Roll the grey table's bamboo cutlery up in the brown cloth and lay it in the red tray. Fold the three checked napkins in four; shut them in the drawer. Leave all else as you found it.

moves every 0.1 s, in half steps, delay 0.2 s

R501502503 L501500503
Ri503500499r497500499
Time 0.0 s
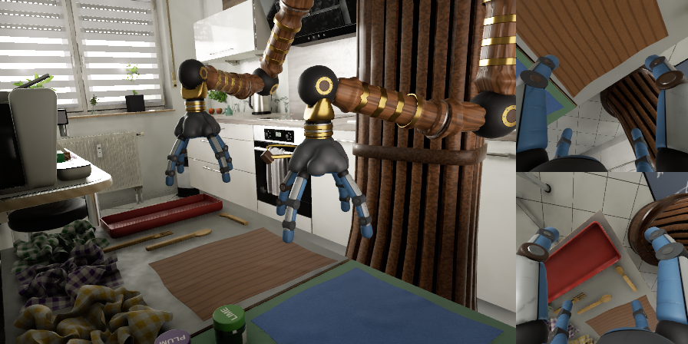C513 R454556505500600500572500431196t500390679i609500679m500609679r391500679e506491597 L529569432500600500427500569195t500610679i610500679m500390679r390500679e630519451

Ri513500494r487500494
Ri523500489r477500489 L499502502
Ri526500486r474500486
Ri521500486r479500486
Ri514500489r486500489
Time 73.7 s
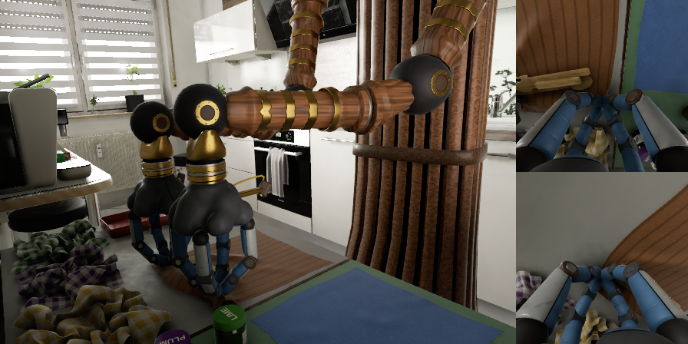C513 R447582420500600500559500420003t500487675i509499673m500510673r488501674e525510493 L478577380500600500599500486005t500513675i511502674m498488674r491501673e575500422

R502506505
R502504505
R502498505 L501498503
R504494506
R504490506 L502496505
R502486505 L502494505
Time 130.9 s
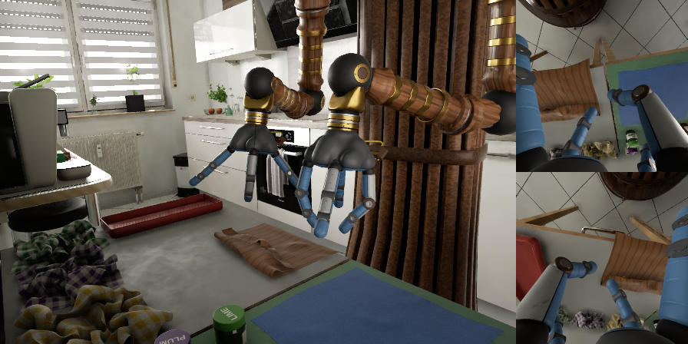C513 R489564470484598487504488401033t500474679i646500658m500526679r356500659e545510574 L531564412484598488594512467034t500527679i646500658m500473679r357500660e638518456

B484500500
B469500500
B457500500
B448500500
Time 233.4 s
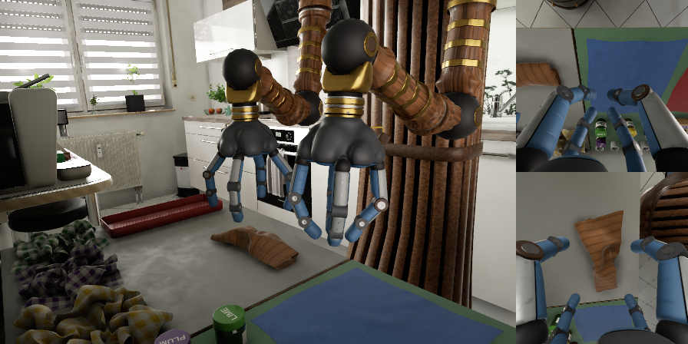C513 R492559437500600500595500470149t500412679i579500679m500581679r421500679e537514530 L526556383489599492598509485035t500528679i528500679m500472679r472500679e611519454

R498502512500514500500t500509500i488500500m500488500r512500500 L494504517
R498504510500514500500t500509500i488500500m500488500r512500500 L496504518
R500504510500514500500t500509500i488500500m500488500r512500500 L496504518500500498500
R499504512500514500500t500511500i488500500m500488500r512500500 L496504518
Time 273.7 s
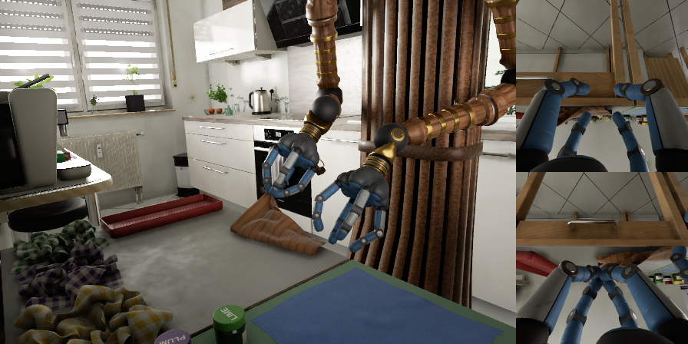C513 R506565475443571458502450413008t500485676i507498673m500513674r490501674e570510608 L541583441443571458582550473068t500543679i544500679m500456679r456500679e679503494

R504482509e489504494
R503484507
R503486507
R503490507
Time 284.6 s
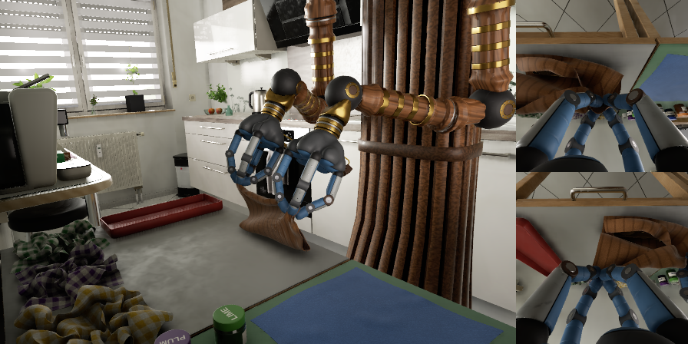C513 R484553465455583466495460409008t500485676i507498673m500513674r490501674e560518582 L513561426455583467589540478010t500516676i512501674m500486675r488500674e645518479

R475490491505502495500 L481488486506500493500
R478490489506502493500 L481488486506500493500
R480490490506500491500 L481486486506500491500
R479488492506500491500 L483484484506500491500
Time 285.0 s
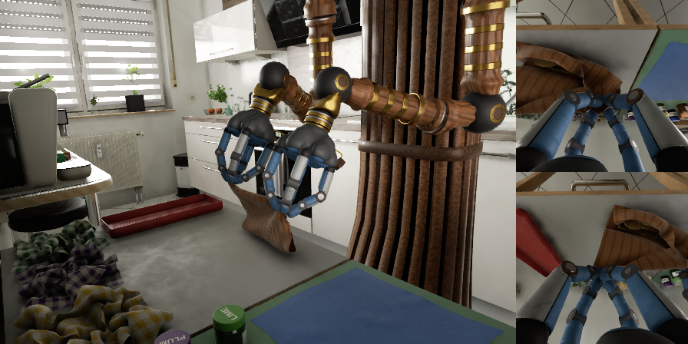C513 R480551462458586469493463407008t500485676i507498673m500513674r490501674e558519576 L509559423458586470591537479010t500516676i512501674m500486675r488500674e638519475

R479486492506500493500 L483484486506500493500
R479484492506500493500 L482484488506500493500
R481484492506500491500 L482482488506500491500
R483486492506500493500 L484482490504500491500
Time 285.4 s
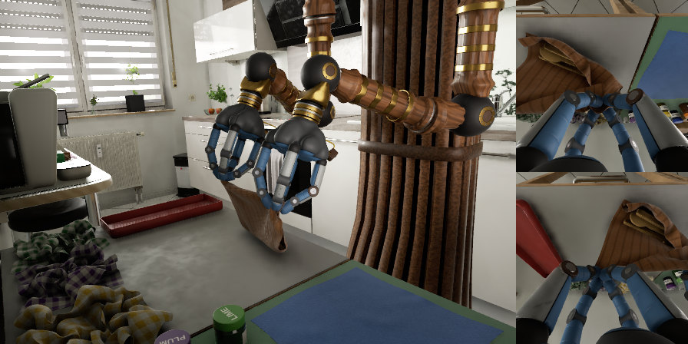C513 R475548460464589473491468406008t500485676i507498673m500513674r490501674e553520566 L505555419463589473593532481010t500516676i512501674m500486675r488500674e629520470

R485486493505500495500 L487484493504500493500
R491488496503500495500 L491488496503500495500
R494494499 L495492497503500497500
R498498502500500498500 L498498502
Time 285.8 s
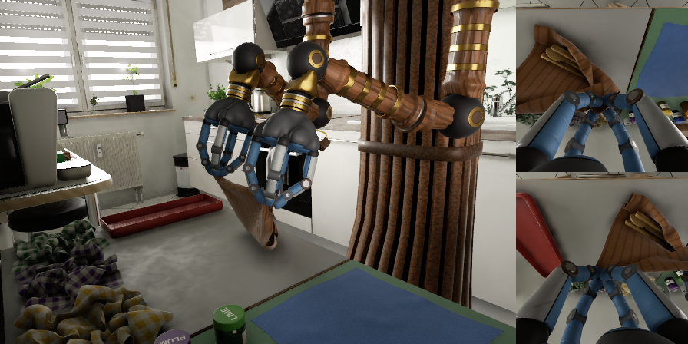C513 R471545457469592477489473404008t500485676i507498673m500513674r490501674e548520555 L502551416469592477595527482010t500516676i512501674m500486675r488500674e618520464

hold
hold
hold
R500502502
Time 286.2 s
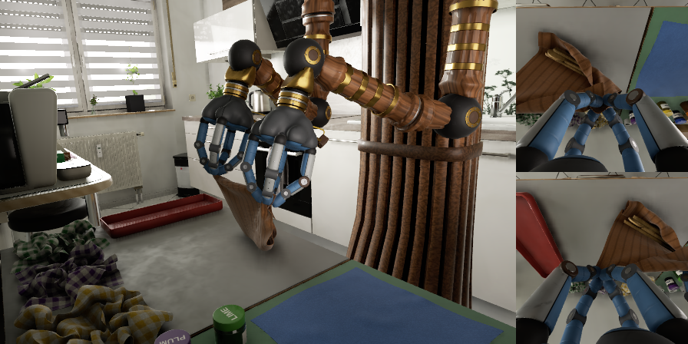C513 R471544457470593477489473404008t500485676i507498673m500513674r490501674e548520554 L501551416470593478595526482010t500516676i512501674m500486675r488500674e617520464

hold
hold
L503502503
L505504505
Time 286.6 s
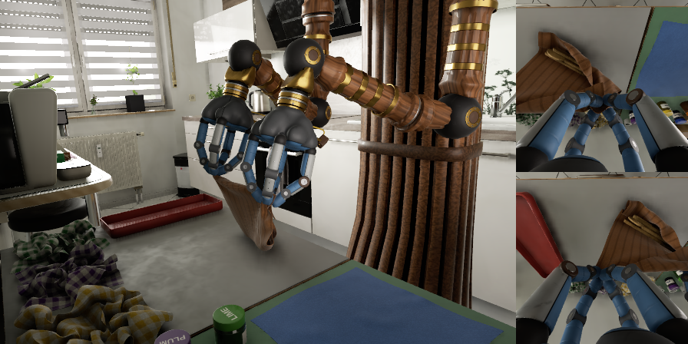C513 R471544457470593477489473404008t500485676i507498673m500513674r490501674e548520554 L501551416470593478595526482010t500516676i512501674m500486675r488500674e617520464

L507508508
L509510508
L512514509
L512516509
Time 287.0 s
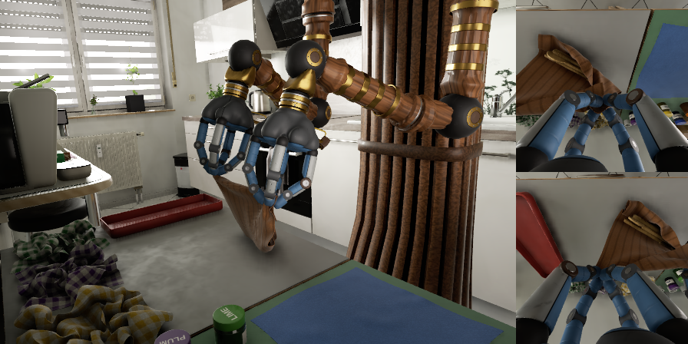C513 R471544457470593477489473404008t500485676i507498673m500513674r490501674e548520554 L502552417470593478595526482010t500516676i512501674m500486675r488500674e618520464

L512516509
L512516509
L510516508
L511516506
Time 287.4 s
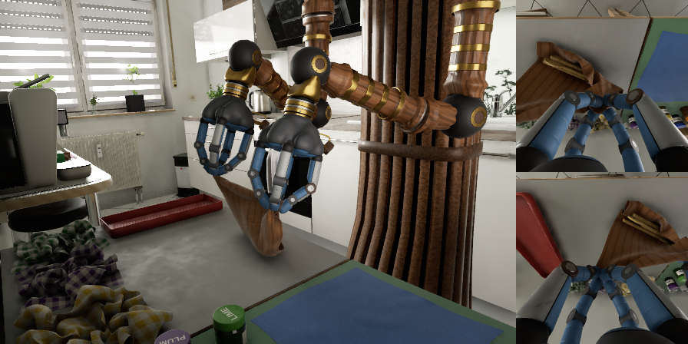C513 R471544457470593477489473404008t500485676i507498673m500513674r490501674e548520554 L505556418470593478595526482010t500516676i512501674m500486675r488500674e621520466

L511518506
L509518506
Rt500506497 L509518508
L509518508
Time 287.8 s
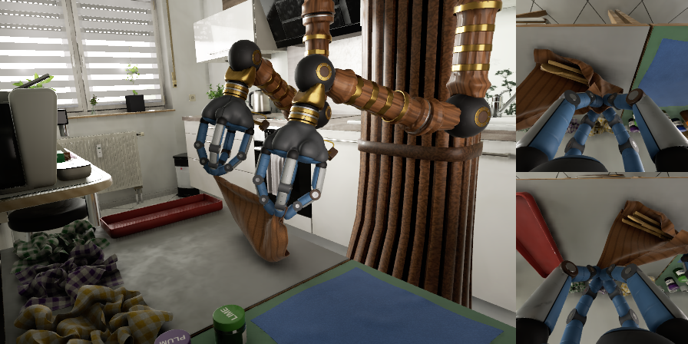C513 R471544457470593477489473404008t500485676i507499673m500513674r490501674e548520554 L507559419470593478595526482010t500516676i512501674m500486675r488500674e625520468

L509520506
L507518506
L507518506
L505516505
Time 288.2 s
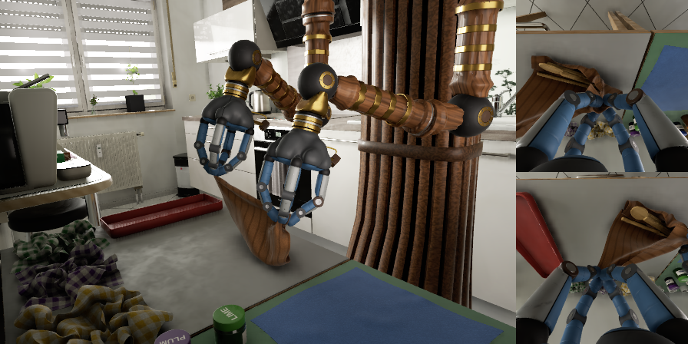C513 R471544457470593477489473404008t500485676i508499673m500513675r490501674e548520554 L509563420470593478595526482010t500516676i512500674m500485675r488500674e627520469

L505512503
L503510503
Ri492501496
hold
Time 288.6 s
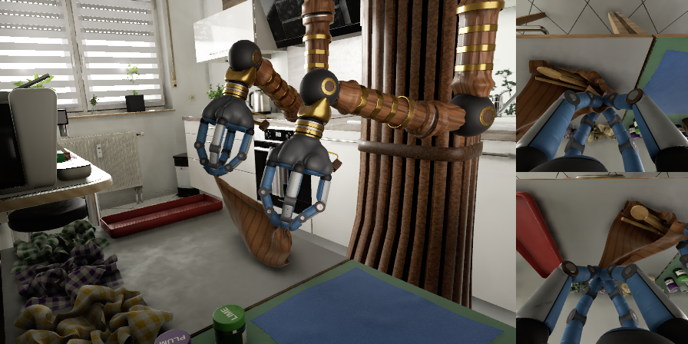C513 R471544457470593477489473404008t500485676i508499673m500513675r490501674e548520554 L509566420470593478595527482011t500516676i512500674m500485675r488500674e629520470

hold
Rt500507497m500490495r510499495
hold
R497500503t500507496
R496502499i491501495m499489494r511499494 L500502500
R493506494502500498500t500508496 L497502497500500498500
R490508490503500497500 L493502496503500497500
R484508486503500497500 L491502496503500495500
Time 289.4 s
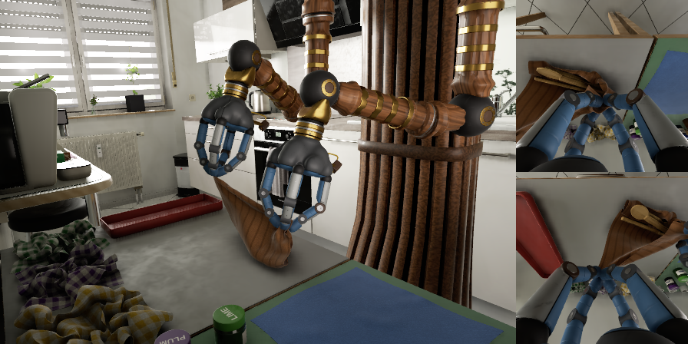C513 R471545456470593477489473404008t500486677i508499674m501513675r490501675e547520554 L509566420470593478595527482010t500516676i512500674m500485675r488500674e629520470

R483510484505500495500i490501494m500488493r512499493 L489500494503500495500
R485512483505500495500t500508495 L489500496503500495500
R485514483505500495500 L489502496504500493500
R485514485503500495500 L489502496504500493500
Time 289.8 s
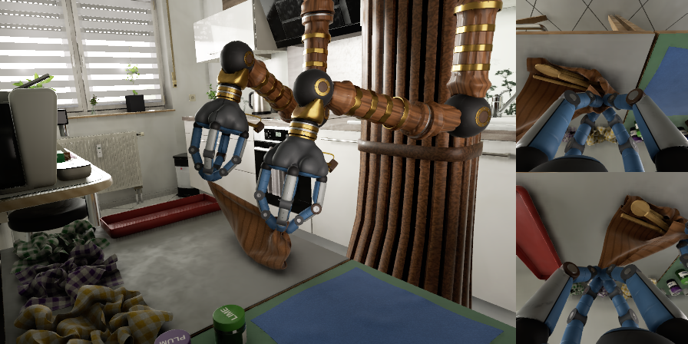C513 R468547453473594480488476404007t500486677i507499674m500513675r490502675e544519548 L507567419473594480596524483010t500516676i512500674m500485675r488500674e624520468

R485514485503500495500 L489502496505500495500
R485514485503500495500 L489502496505500495500
R484514486503500495500 L489502494503500495500
R486516487505500495500 L489502494503500495500
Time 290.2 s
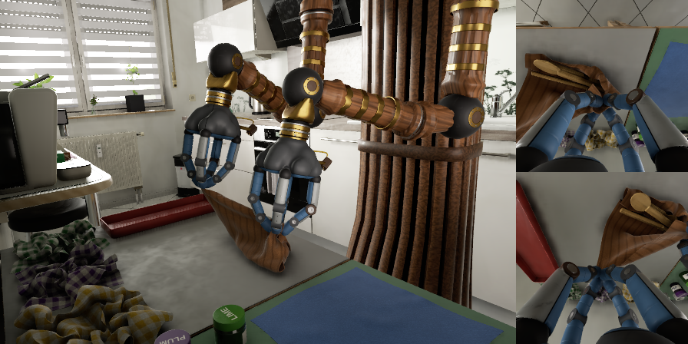C513 R465550448478596484487480403007t500486677i507499674m500513675r490501675e540517541 L505567417477596483597520484010t500515676i512501674m500486675r488500674e618520464

R486516487505500495500 L489504496504500493500
R486518487503500495500 L489502494504500493500
R484518486503500495500 L489504494505500495500
R486518487503500495500 L489504494505500495500
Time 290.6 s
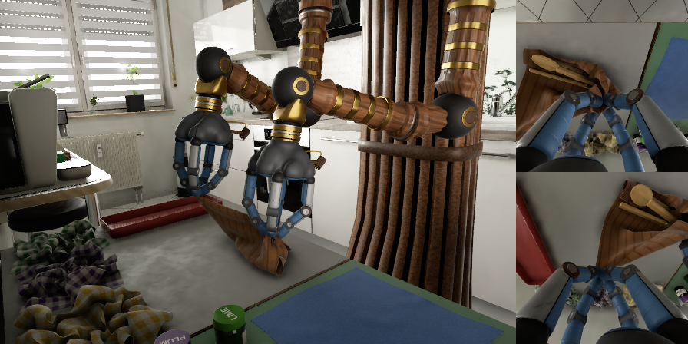C513 R461553445482598487487485402007t500486677i507499674m500513675r490501675e537515534 L502568416482597486597516484010t500515676i512501674m500486675r488500674e612519461

R486518487503500495500 L491506496506500493500
R486520489506500493500 L489506496504500493500
R486520489504500493500 L489506494503500495500
R488520489503500495500 L491506494505500495500
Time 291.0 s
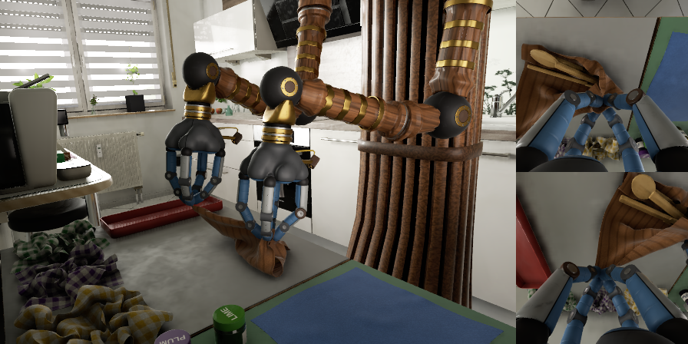C513 R458558441486599491486489402007t500486677i507499674m500513675r490501675e533513529 L500569414487599490598512485010t500515676i512501674m500486675r488500674e607518458

R490518492503500497500 L493506496505500495500
R493514494503500497500 L492506498503500497500
R495510497 L494504499501500496500
R498506500500500498500
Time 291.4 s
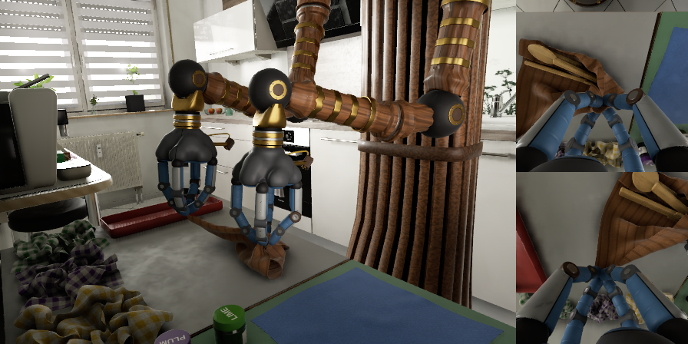C513 R455562438491599494485493401007t500486677i507499674m500513675r490501675e528510523 L498570412492599494599507485010t500515676i512501674m500486675r488500674e601517454

L500500502
hold
hold
hold
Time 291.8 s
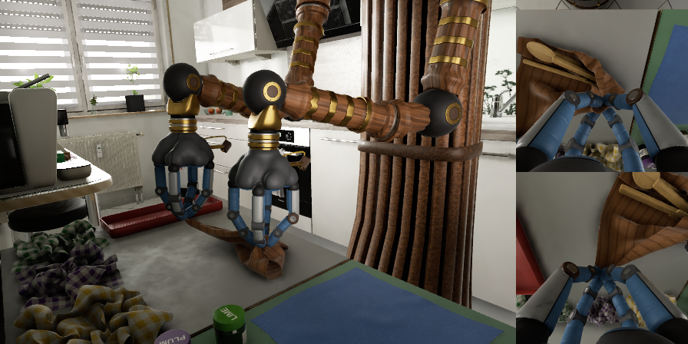C513 R454563437493600495485494401007t500486677i507499674m500513675r490501675e528509522 L497571412493600495599506485010t500515676i512501674m500486675r488500674e600516454

R500504502 L500502500
R498508500502500498500 L499504496502500498500
R498510498503500495500 L497506493503500495500
R497510497503500495500 L496506491504500493500
R496512499503500495500 L494508489505500495500
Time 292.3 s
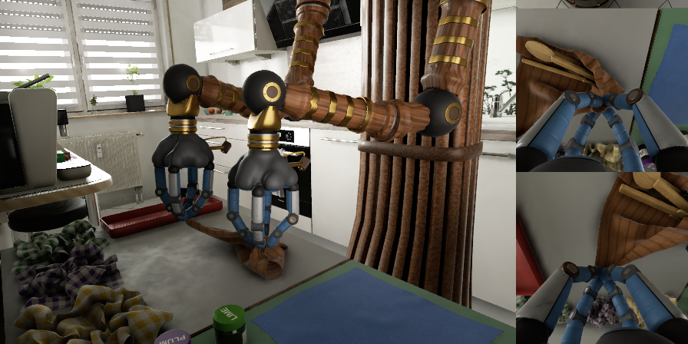C513 R454564437493600496485495401007t500486677i507499674m500513675r490501675e527509521 L497571411494600495599506485010t500515676i512501674m500486675r488500674e599516453

R498512498503500495500 L496506489505500495500
R498508498503500495500 L498504491503500495500
R500506502 L499504496
R499504504500500498500
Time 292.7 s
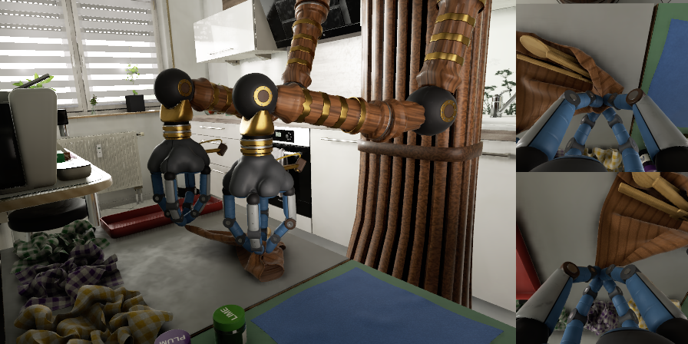C513 R454567436498600499485499401007t500486677i507499674m500513675r490501675e524506517 L496573408499600499599501485010t500515676i512501674m500486675r488500674e593514449

L500500502500500500500
hold
hold
hold
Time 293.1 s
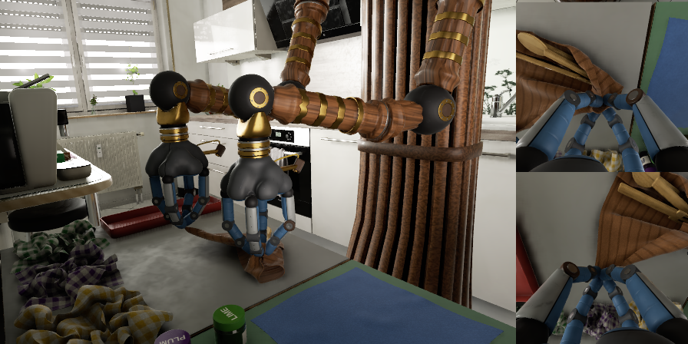C513 R453568436500600500485500401007t500486677i507499674m500513675r490501675e523506517 L495573407500600500599500485010t500515676i512501674m500486675r488500674e593514449

L502500502m500511494
L502498502t500497498i497499499m500506497r504500498
Lt500505501i507499503m500496501r494500502
L502498502t500507502i511499504m500492503r489500504
L502498502t500513503i517499505m500486504r483500505
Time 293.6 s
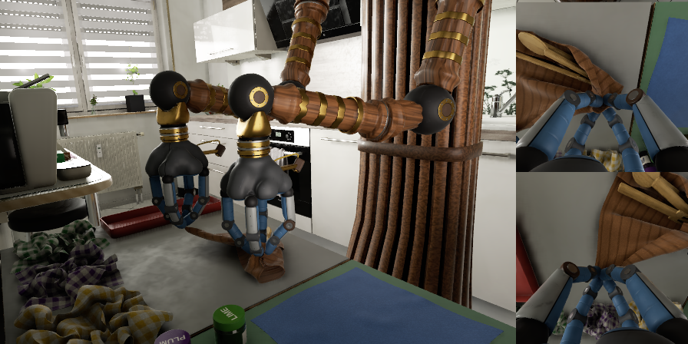C513 R453567436500600500485500401007t500486677i507499674m500513675r490501675e524506517 L496573407500600500599500485012t500517676i513501674m500485676r487500675e593514449

L502498502t500506502i509500503m500492503r491500503
L499498504t500507501i509500501m500491501r491500501
L499496504t500502500i503500500m500497500r497500500
Lt500507500i507500500m500493500r493500500
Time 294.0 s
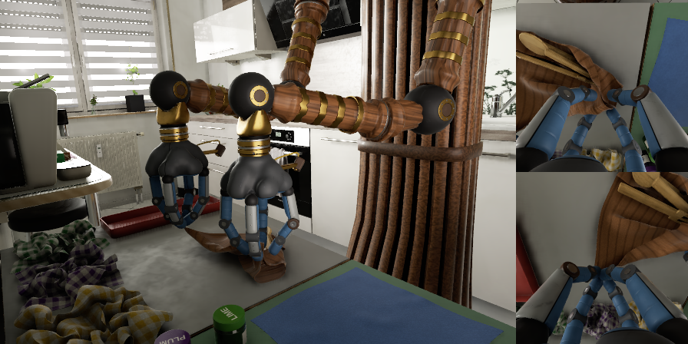C513 R453567436500600500485500401007t500486677i507499674m500513675r490501675e524506517 L496572407500600500599500485033t500527679i526500679m500474679r474500679e593514449

L502498502t500502500i502500500m500498500r498500500
L502498502t500506500i507500500m500493500r493500500
L502498502t500502500i503500500m500497500r497500500
L502498502t500507500i507500500m500493500r493500500
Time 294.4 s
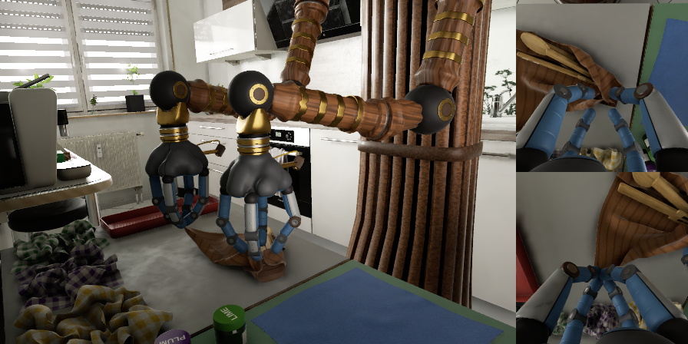C513 R453567436500600500485500401007t500486677i507499674m500513675r490501675e524506517 L496571407500600500599500485044t500532679i531500679m500469679r469500679e593514449

L502496502t500502500i502500500m500498500r498500500
Lt500506500i507500500m500493500r493500500
L499498504r495500500
Lt500504500
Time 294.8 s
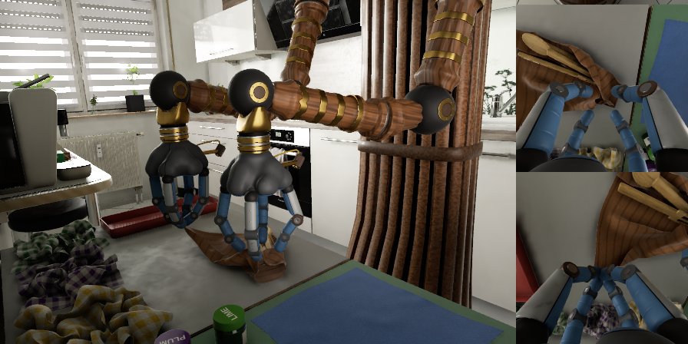C513 R453567436500600500485500401007t500486677i507499674m500513675r490501675e524506517 L496571407500600500599500485055t500537679i537500679m500463679r463500679e593514449

hold
L502500502
hold
hold
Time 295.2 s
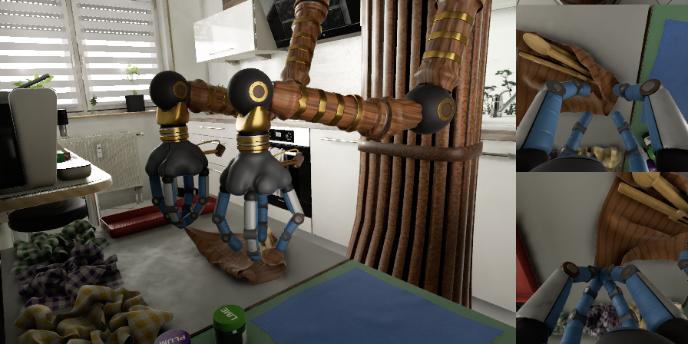C513 R453568436500600500485500401007t500486677i507499674m500513675r490501675e524506517 L495571407500600500599500485064t500542679i542500679m500458679r458500679e592514449

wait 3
R500502502 L502496502
R498504500 L502490502
R496508499 L504482501
R496510499 L504476501
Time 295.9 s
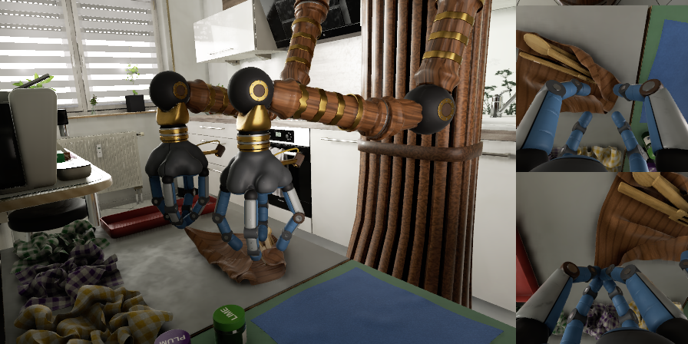C513 R453568435500600500485500401007t500486677i507499674m500513675r490501675e523506516 L496569407500600500599500485064t500542679i542500679m500458679r458500679e593514449

R496512499 L506474501
R494514499 L508470502
R492516498e488482471 L508470502
R495514497 L510472500
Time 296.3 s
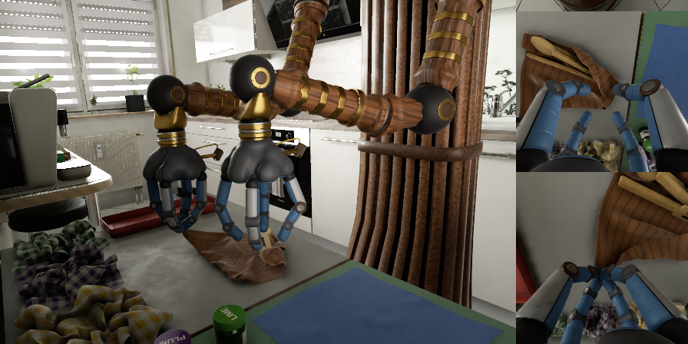C513 R452570435500600500485500401007t500486677i507499674m500513675r490501675e522505515 L497564407499600500599501485064t500542679i542500679m500458679r458500679e593514449

R497514495 L512472501
R495514497 L514470501
R495514497 L516472501
R495514497 L516474501
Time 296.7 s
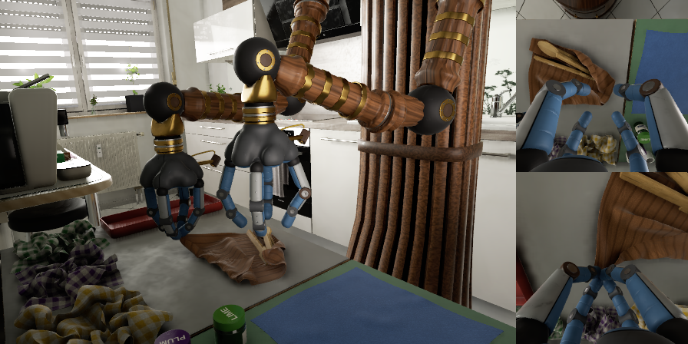C513 R450573433500600500485500401007t500486677i507499674m500513675r490501675e522504513 L499557407499600500599501485064t500542679i542500679m500458679r458500679e593514448

R495512497 L516476501
R496510499 L514480503
R498508500 L512486502
R498506500 L510492502
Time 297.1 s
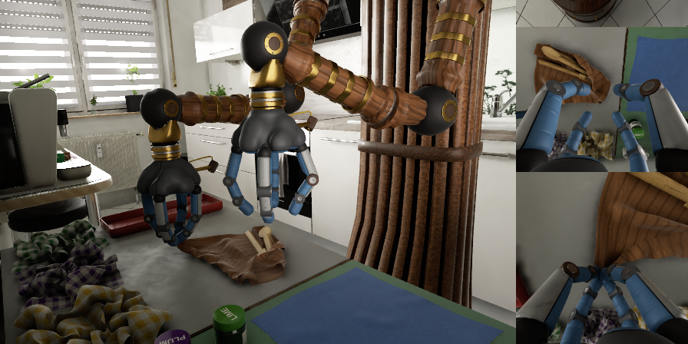C513 R449576432500600500485500401007t500486677i507499674m500513675r490501675e521503512 L502552406499600500599501486064t500542679i542500679m500458679r458500679e594514449

L505496503
hold
hold
hold
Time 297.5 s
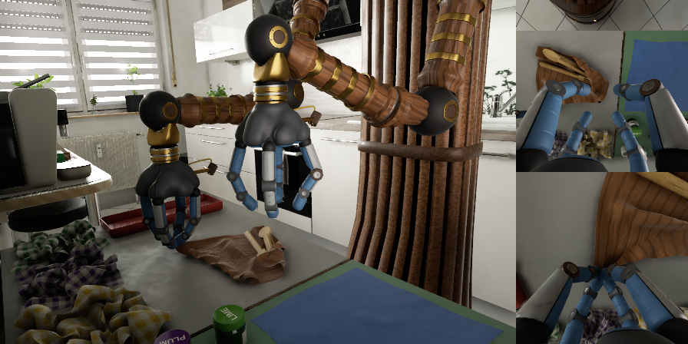C513 R448577431500600500485500401007t500486677i507499674m500513675r490501675e520502511 L504550406500600500599500485064t500542679i542500679m500458679r458500679e595515449

hold
hold
R501500504
hold
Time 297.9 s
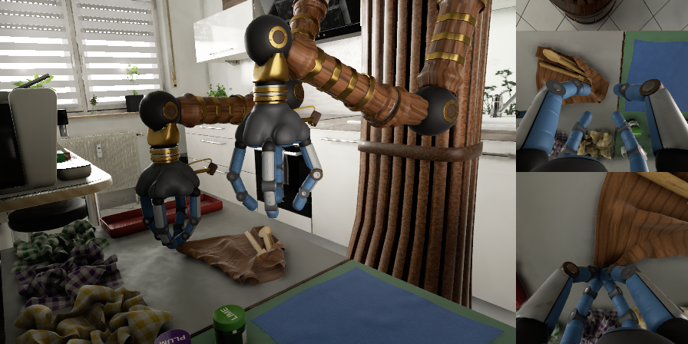C513 R449577431500600500485500401007t500486677i507499674m500513675r490501675e520502511 L504550406500600500599500485064t500542679i542500679m500458679r458500679e595515449

hold
hold
R499498504
R492496507500500502500
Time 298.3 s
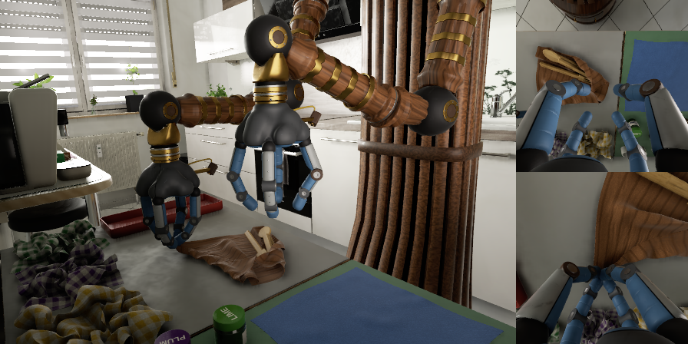C513 R449577432500600500485500401007t500486677i507499674m500513675r490501675e520502511 L504550406500600500599500485064t500542679i542500679m500458679r458500679e595515449

R486496509497500503500
R483496513497500503500
R481494514497500503500
R479492514497500503500
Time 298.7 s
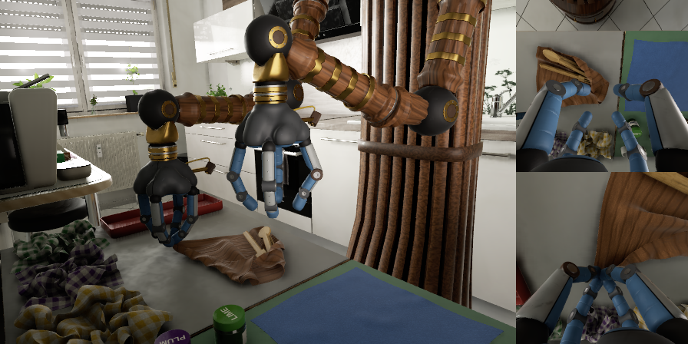C513 R446576433498600499485498401007t500486677i507499674m500513675r490501675e520503512 L504550406500600500599500485064t500542679i542500679m500458679r458500679e595515449

R477492513497500505500
R475492513497500505500
R477490513497500505500
R477490513495500505500
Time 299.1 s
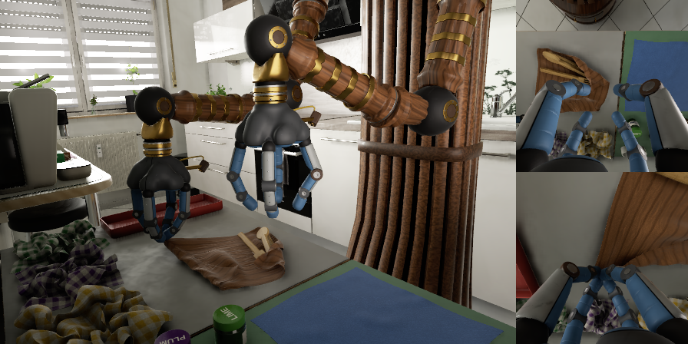C513 R441575435495600497486496401007t500486677i507499674m500513675r490501675e519503514 L504550406500600500599500485064t500542679i542500679m500458679r458500679e595515449

R479490512
R479488512497500503500
R479488512497500505500
R479488514497500505500
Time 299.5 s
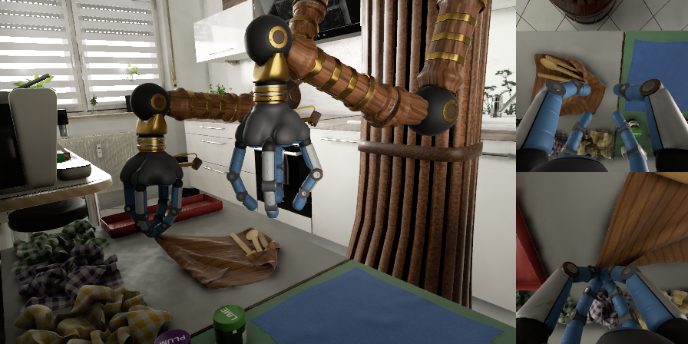C513 R435572437492600494486493401007t500486677i507499674m500513675r490501675e518504515 L504550406500600500599500485064t500542679i542500679m500458679r458500679e595515449

R479486512494500507500
R479486512494502507500
R477486511494502507500
R475486511494500507500
